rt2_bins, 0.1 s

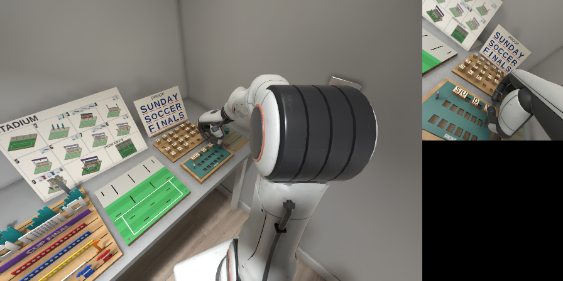R 565 -99 53, 0 0 -100, 93 37 0, 5, tips 24 47 155, 26 86 157, 9 61 102, -14 57 89, -31 56 80. Camera 16 124 637, 66 -27 -70, -38 -92 0

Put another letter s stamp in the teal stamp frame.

0 142 132 132 128 129 129 246 128 128 128 128 128 128 128 128 128 128 128 128 128 128 129
